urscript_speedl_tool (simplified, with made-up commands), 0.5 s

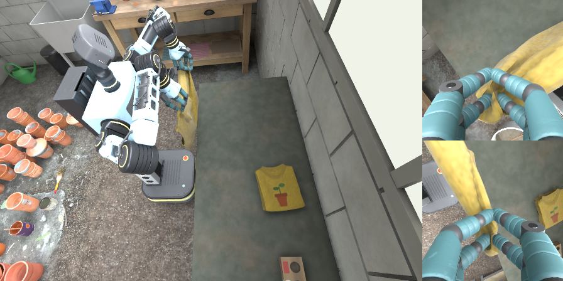R -191 634 542, 26 97 0, 93 -25 -29, 0, tips 18 -4 131, 19 5 133, -19 6 130, -19 -10 131. L -195 681 825, 26 97 0, -58 15 -80, 0, tips 19 3 130, 19 -5 132, -19 -6 130, -19 12 131. Base. Camera 1805, -10 86 50, 99 11 0

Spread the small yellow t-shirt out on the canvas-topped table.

right: speedl(in_tool([0.002, 0.008, -0.025, -0.02, 0.01, 0.00]), a=5)
right: rq_move(255)
right: set_thumb([0.000, 0.000, 0.000])
right: set_index([0.000, 0.000, 0.000])
right: set_middle([0.000, 0.000, 0.000])
right: set_ring([0.000, 0.000, 0.000])
left: speedl(in_tool([0.006, -0.005, -0.026, 0.03, 0.04, 0.00]), a=5)
left: rq_move(255)
left: set_thumb([0.000, 0.000, 0.000])
left: set_index([0.000, 0.000, 0.000])
left: set_middle([0.000, 0.000, 0.000])
left: set_ring([0.000, 0.000, 0.000])
set_base([0.000, 0.000, 0.000])
